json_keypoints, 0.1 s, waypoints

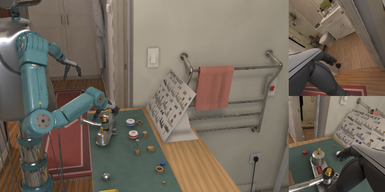R 331 -226 127, -4 42 -91, 99 10 0, 96, tips 15 -12 123, 24 106 124, 6 106 125. L 371 335 162, 0 0 -100, -98 -20 0, 96, tips 15 12 123, 21 -106 124, 4 -106 125. Base. Camera -210 -1383 780, 52 76 -39, 83 -55 2
{"right": {"points": [335.8, -276.8, 235.6, 272.9, -232.4, 126.9, 388.3, -220.3, 126.9], "thumb": [15.2, -12.3, 122.8], "index": [23.8, 106.3, 123.9], "middle": [6.3, 105.7, 125.1]}, "left": {"points": [371.2, 335.3, 282.4, 314.6, 324.0, 162.2, 428.3, 346.9, 162.5], "thumb": [15.1, 12.0, 123.1], "index": [21.2, -105.7, 124.2], "middle": [4.1, -106.2, 125.3]}, "base": [0.0, 0.0, 0.000]}

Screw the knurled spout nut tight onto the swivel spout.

{"right": {"points": [331.4, -283.5, 235.6, 268.5, -239.0, 126.9, 383.8, -227.0, 126.9], "thumb": [15.1, -5.4, 123.7], "index": [24.0, 100.2, 125.0], "middle": [6.3, 101.8, 125.1]}, "left": {"points": [371.3, 335.4, 282.4, 314.6, 324.1, 162.3, 428.4, 347.0, 162.5]}, "base": [-0.2, 0.0, 0.000]}
